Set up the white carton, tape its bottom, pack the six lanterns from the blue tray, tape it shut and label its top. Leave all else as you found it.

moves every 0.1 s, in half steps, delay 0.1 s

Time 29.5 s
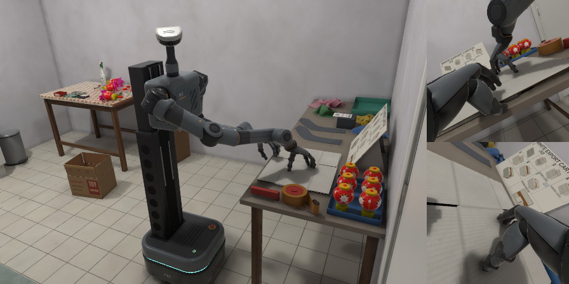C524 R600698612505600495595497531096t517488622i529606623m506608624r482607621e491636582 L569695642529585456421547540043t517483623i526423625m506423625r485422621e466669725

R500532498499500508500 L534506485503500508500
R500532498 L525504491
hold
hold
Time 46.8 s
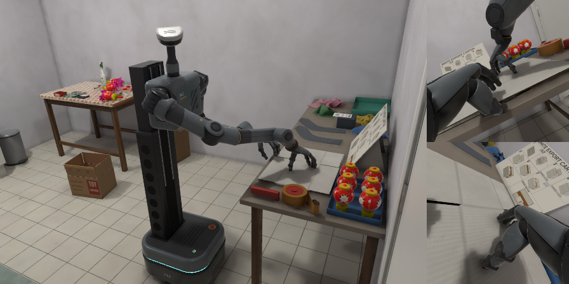C524 R602698612505600495595497531096t518490621i529606623m506607625r482607621e492635583 L568695642532583455423550539043t517483624i526423625m506423625r485423621e464668728

hold
hold
Rm500490503
hold
Rt501502501
hold
hold
Rm500490502
hold
hold
hold
hold
Rt500502500
hold
hold
hold
Rm500490502
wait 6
Rm500490501
hold
Rt501502501
hold
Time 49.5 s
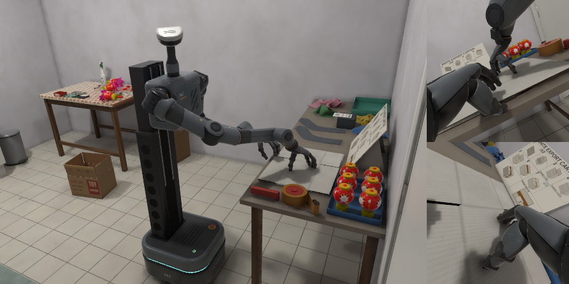C524 R602698613504600495595498531096t517490621i529606623m506608624r482607621e492635584 L568695643532583455423550539043t517483624i526423625m506423625r485423621e464668728

hold
Rm500490503
hold
hold
hold
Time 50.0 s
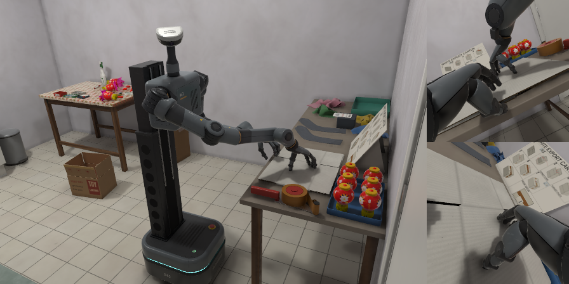C524 R602698613504600495595497531096t517490622i529606623m506607624r482607621e492635583 L568695642532583455423550539043t517483624i526423625m506423625r485423621e464668728

hold
hold
hold
hold
Rm500489503
hold
hold
hold
hold
hold
Rm500490502
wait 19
Rm500491501
L508504499502500502500
L517506494503500506500
L523508491503500510500
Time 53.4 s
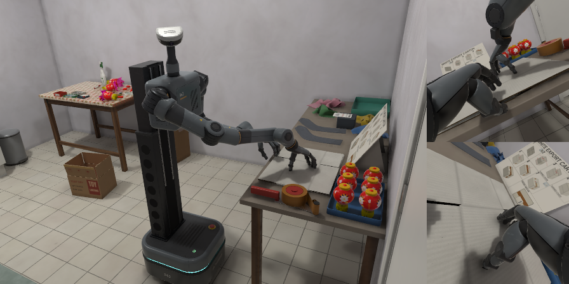C524 R602698613504600495595497531096t517490622i529606623m506607624r482607621e492635584 L569695642531584456423550540044t517483624i526423625m506423625r485423621e466668727

L525510489505500509500
Rm500490503 L521508491505498507500
hold
L506504497
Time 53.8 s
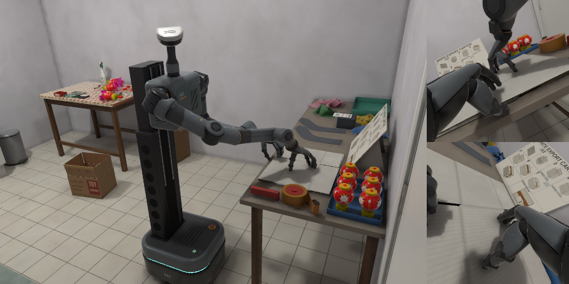C524 R602698613504600495595498531096t517490622i529606623m506607624r482607621e492635583 L572696640527587458420544540044t517483624i526423625m506423625r485423621e471669726

hold
hold
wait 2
L504506499
L504510499
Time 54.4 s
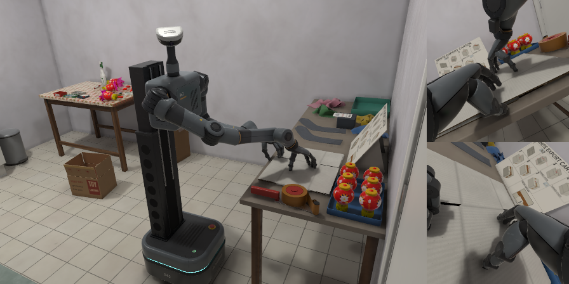C524 R602698613504600495595497531096t517490622i529606623m506607624r482607621e492635583 L572696640527587458420544540044t517483624i526423625m506423625r485423621e471669726

L504510499
L504510499
L504510499
R504504499500500500500 L504502499
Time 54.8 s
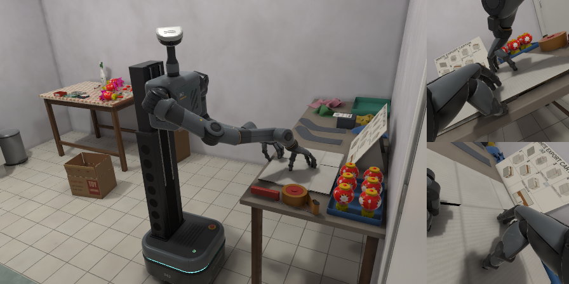C524 R602698613504600495595497531096t517491622i529606623m506607624r482607621e492635583 L572697640527587458420544540043t517483623i526423625m506423625r485423621e471669726

hold
Rt501501500
Rt500499500m500498501 L500502500
Rt500498500m500499501
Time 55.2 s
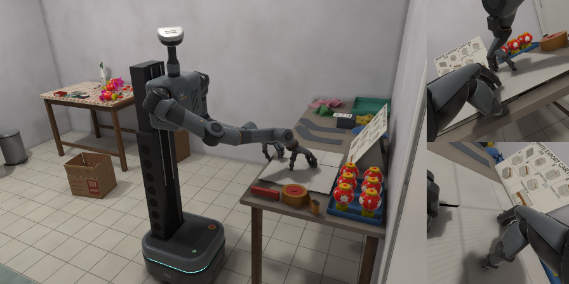C524 R602697613506600495595496531096t518491622i529606623m506601626r482607621e492636583 L573697640526587458420544540043t517483623i526423625m506423625r485423621e471669726

Rt500498499m500499500 Lt500502500
Rt499498500m500501500
Rt499498500m500502499
Rm500503499
Rt500499500m500504499
Rm500504500
Rm500504500
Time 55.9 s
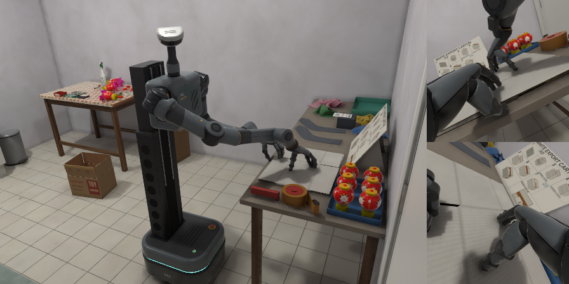C524 R602698613505600495595496531096t517487622i529606623m506605625r482607621e492636583 L573697640527587458420544540043t517483623i526423625m506423625r485423621e471669726

Rm500504500 Lt500502501
Rt500499500m500504499 L504500497498502500500
Rm500504499 L505498495
L507500495
L507502495
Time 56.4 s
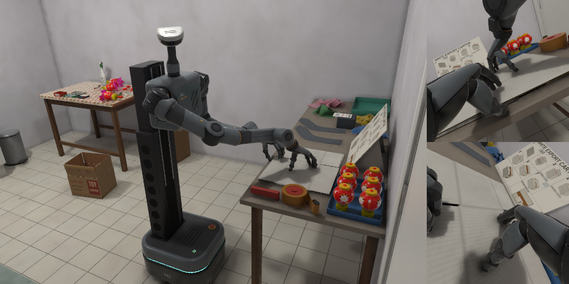C524 R602698613505600495595497531096t517487622i529606623m506608624r482607621e492636583 L574697640526587457420544541045t517485624i526423625m506423625r485423621e472669726

L507502495
L507502495
L510502497t500500499
R500500500m500500501 L500502500t500499499
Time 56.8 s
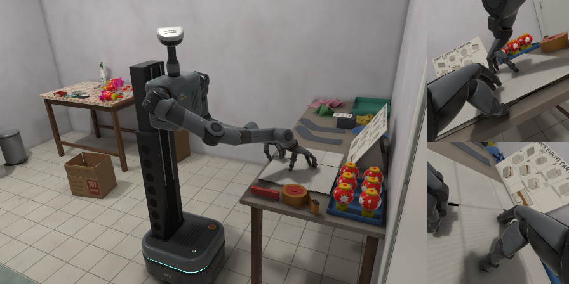C524 R602698613505600495595497531096t517487622i529606623m506609624r482607621e492636583 L575697639526587457420544541046t517486624i526423625m506423625r485423621e474669725

Rm500499501
Lt500497500
R500502500m500499500
Rm500498500
hold
Rt500501500
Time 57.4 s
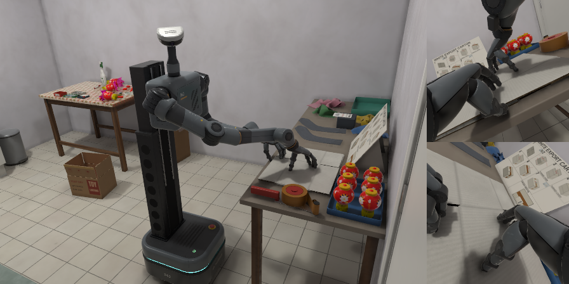C524 R602698613505600495595497531096t517487622i529606623m506608625r482607621e492635583 L574697639526587457420544541044t517484624i526423625m506423625r485423621e473669725

Rm500498500 Lt500498500
L498498500497500492500
Rm500498500 L498494502492500483500
Rt500501500 L497492505487500476500
Rt500502500 L495492505484498470500t499497499
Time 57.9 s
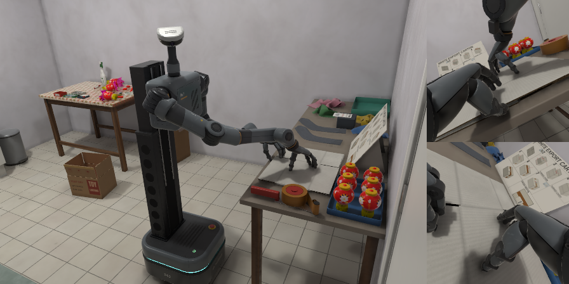C524 R602698613505600495595497531096t517487622i529606623m506607624r482607621e492635583 L574696639535581453425554538045t517485624i526423625m506423625r485423621e468669724

Rt500502501 L494490503483498466500
Rt500502501 L492490503483500466500
Rt501502501 L492492503483500466500t500497500
Rt501502501 L494494503483500466500
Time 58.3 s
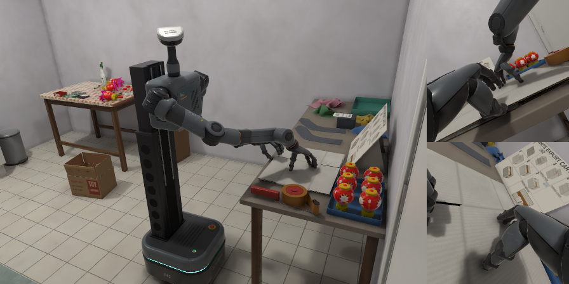C524 R602698613505600495595497531096t517489622i529606623m506607624r482607621e492635583 L573693640553564444441575530043t516483623i526423625m506423625r485423621e458670718

L494492503481500466500t501498500
Rm500499501 L494492503481500466500t501498500
Rt501501500 L494492503486500472500
Rt501500500 L496494503489500477500t501500500
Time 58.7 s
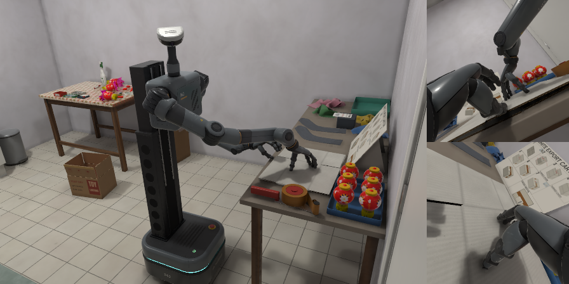C524 R602698613505600495595497531096t517490623i529606623m506606625r482607621e492635583 L572690641566542438461590520042t517482623i526423625m506423625r485423621e456671714

Rt501499499 L498498500492500487500t500501500
Lt500502500
hold
hold
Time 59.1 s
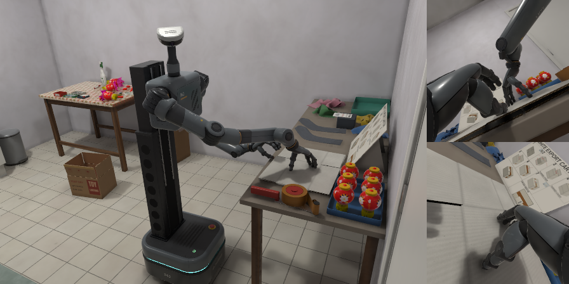C524 R602698613505600495595497531096t518489622i529606623m506606625r482607621e492635583 L572690641568536437467593517044t517483623i526423625m506423625r485423621e457671713

hold
Rt500501500m500500499
L500498500
Rt500502500 L498496500
Rt500503500
Rt500503501m500500501
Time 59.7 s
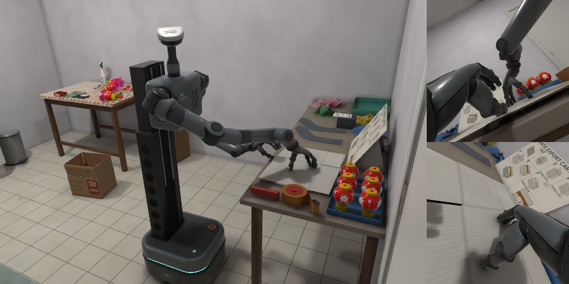C524 R602698613504600495595497531096t518491622i529606623m506607624r482607621e492635583 L571689641568536437467593517044t517483623i526423625m506423625r485423621e457671713

hold
hold
hold
Rm500501500
hold
hold
hold
Rt500501500
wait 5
Rm500502499
hold
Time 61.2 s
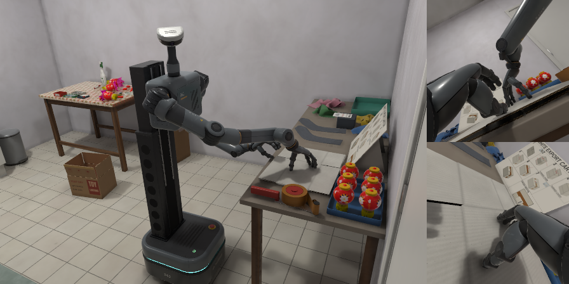C524 R602698613505600495595497531096t518492622i529606623m506607625r482607621e492635583 L571689641568536437467593517044t517483623i526423625m506423625r485423621e457671713

hold
hold
hold
Rm500499501
hold
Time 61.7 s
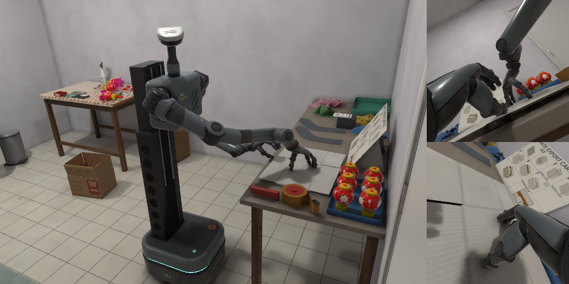C524 R602698613504600495595498531096t518492622i529606623m506608624r482607621e492635583 L572689641568536437467593517044t517483623i526423625m506423625r485423621e457671713

hold
Rm500499500
hold
Rm500498500
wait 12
R504504497 L496500503503500508500
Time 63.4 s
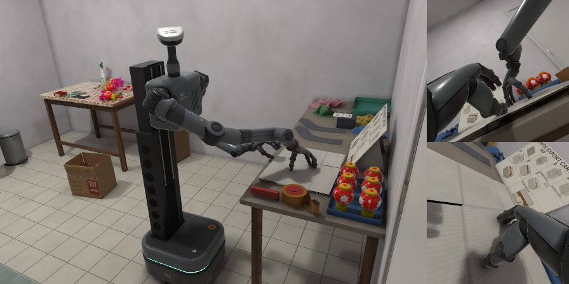C524 R602698613504600495595497531096t517492622i529606623m506607624r482607621e492635583 L572689641568536437467593517044t517483623i526423625m506423625r485423621e457671713

R507506495m500499501 L493500505508500515500
R505512495 L489500506513500524500
R501516496 L487500506516500530500
R496516499t500501500 L489504506517500534500
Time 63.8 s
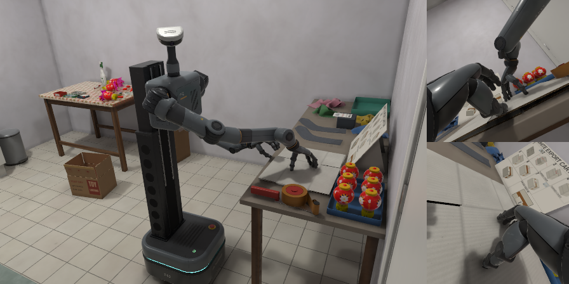C524 R603698613505600495595497531096t518491622i529606623m506605625r482607621e493634585 L569690642561552440452584524044t517483623i526423625m506423625r485423621e453669717

R488516502m500501500 L494508503517500534500
R481516507t500501500m500501500 L500512502517500534500
R475518509 L502512500517500534500
R475520511t502500500 L502514500519500534500
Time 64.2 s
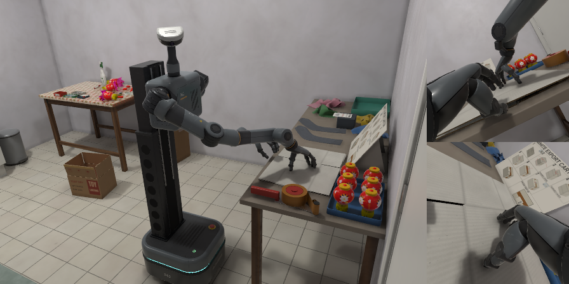C524 R600698614506600495595496531096t515493622i529606623m506610624r482607621e491637581 L568693643545573448433566534044t517483623i526423625m506423625r485423621e456668723

R475524511m500496501 L502514500519500534500
R479530509t504500500m500494501 L504512499514500528500
R483534506m500493501 L504508499509500521500
R486536502t508499501m500492502 L502506500506500511500
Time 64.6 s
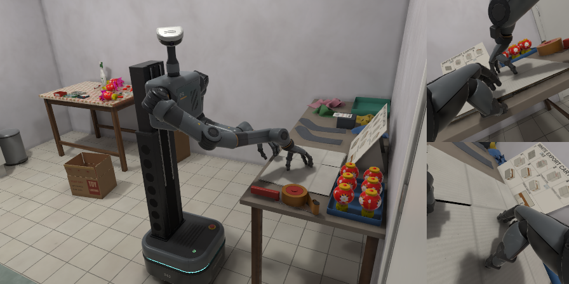C524 R598698615506600494595496531096t512494622i529607623m506611623r482607621e489639580 L567696643529585456421547539044t517483623i526423625m506423625r485423621e465667729

Rt510498501
Rt511498501m500491503
Rt512497500m500490502
Rt513498500i500498500m500489502
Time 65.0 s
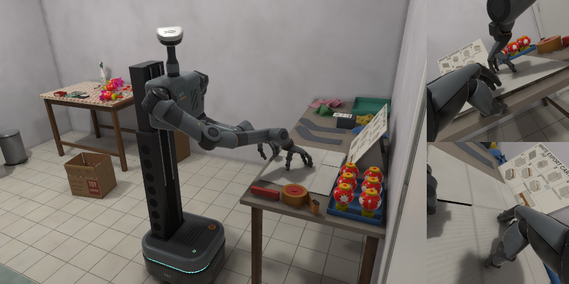C524 R597698615506600494595496532096t514493622i529607623m506612624r482607621e489640580 L567696643528586457420545540044t517483623i526423625m506423625r485423621e465667729

Rm500488502
Rt512500501i500498501m500487503 L506502499
Rm500487503
Rt511501501i500498501m500486503 L506504501
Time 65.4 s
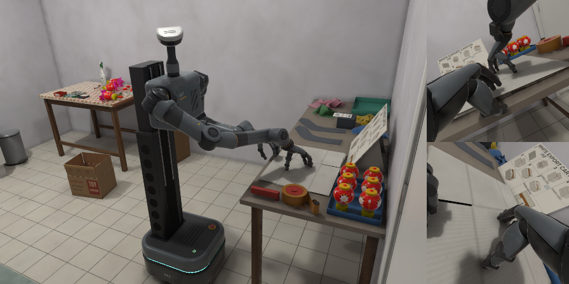C524 R597698615506600494595496532096t518490622i529606623m506611623r482607621e489640579 L567696643528586457420545540044t517483623i526423625m506423625r485423621e466667729

Rm500485503
Rm500484503
Rt508502500m500484503
Rm500484503
Rt507502500i500501500m500484503
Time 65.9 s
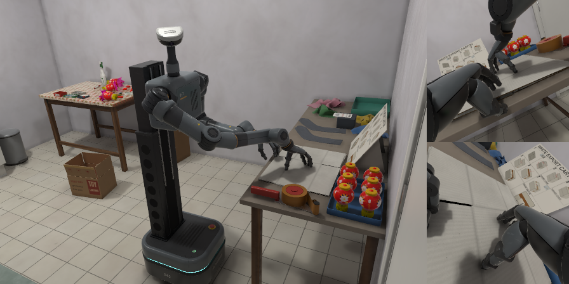C524 R597698616507600495595495532096t519489622i529605624m506609624r482607621e488640579 L567696643528586457420545540044t517483623i526423625m506423625r485423621e466667729

Rt507503501m500483503
hold
Rt506503501m500483503
Ri500501500m500483503
hold
Rt505503501m500482503
Rt505503501m500482502
Rm500482502
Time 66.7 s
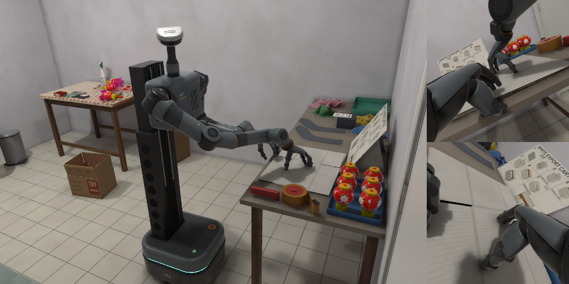C524 R597698616507600495595495532096t518488622i529605624m506608625r482607621e488640579 L567696643528586457420545540044t517483623i526423625m506423625r485423621e466667729

R490536499t505504501m500482502
Rt505504501i500502499
Rt504503501
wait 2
Ri500504499 L508502499500502500500
Rt504503500 L518502500500504502500
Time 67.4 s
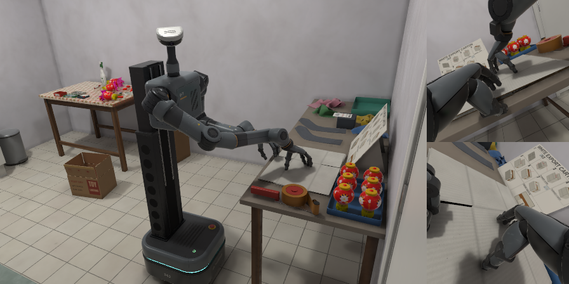C524 R597698616507600495595495532096t518489622i529605624m506606625r482607621e488640579 L568696643528586457421545540044t517483623i526423625m506423625r485423621e466667729

L530504500500506502500
Ri500500501m500484502 L540504501502506502500
L540506499502506502500
L534504495
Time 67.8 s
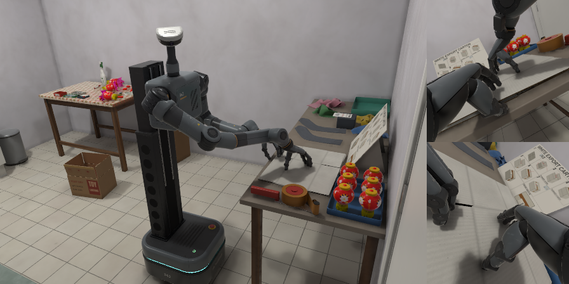C524 R597698616507600495595495532096t517489621i529606623m506606625r482607621e488640579 L574696643525587457422544544044t517483623i526423625m506423625r485423621e476666732

Rm500485502 L525504494
L517502494
L509502495497500496500
L502500498492500489500
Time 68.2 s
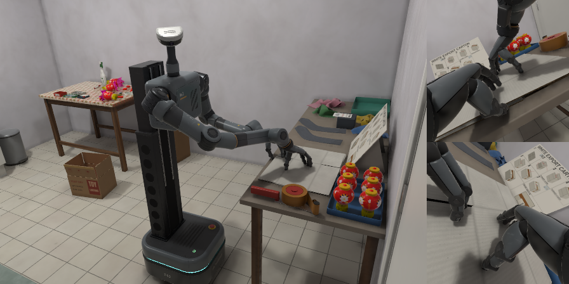C524 R597698616507600495595495532096t517489621i529605624m506606624r482607621e488640579 L577696642525586456423545544045t517485623i526423625m506423625r485423621e480666732

L500498502487500480500
L498496502484500472500t500498501
L498496502482500468500t500497501
Rt504503501m500486503 L496496503482500468500t500495500
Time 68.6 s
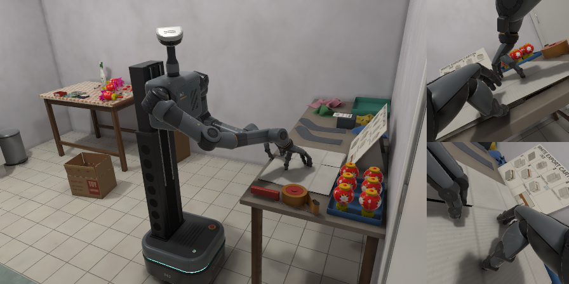C524 R597698616507600495595495532096t517489621i529605624m506606624r482607621e488640579 L577694642540575447433563539048t516487624i526423625m506423625r485423621e470668728

L496496503482500468500
L498494502480500468500t501493499
L500492502480500468500t501493499
L502490500482500468500t501492499
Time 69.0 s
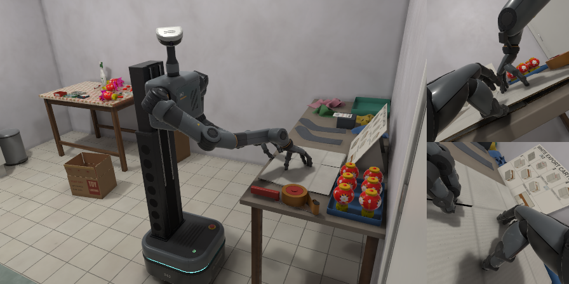C524 R597698616507600495595495532096t517489621i529605624m506606625r482607621e488640579 L575692643556556438450582529048t517488624i526423625m506423625r485423621e464669724

Rm500487502 L506488497484500472500t500491500
L511484494487500480500t500489500
L517484492492500489500t500488499
L519486489495500493500t500486499
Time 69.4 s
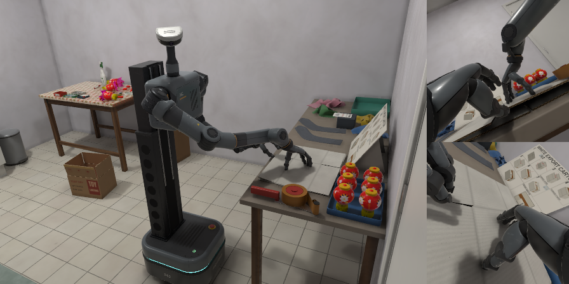C524 R597698616507600495595495531096t517490622i529605624m506606625r482607621e488640579 L575688644563542434462590522050t517490624i526423625m506423625r485423621e463670722

L519490489t500484499
Rm500488501 Lt499484499
Lt499484499
Lt499484498
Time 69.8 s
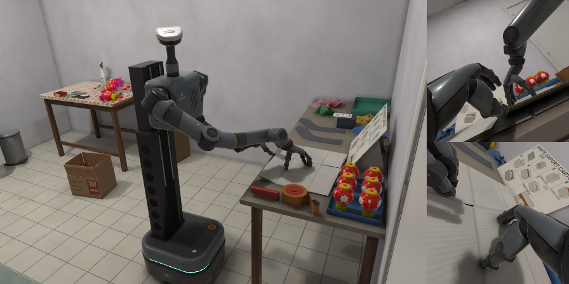C524 R597698616507600495595495531096t517490622i529605624m506605625r482607621e488640579 L575687644563541434463591521046t517485624i526423625m506423625r485423621e464670722

hold
Rm500490502 Lt500485498
Rm500491502
hold
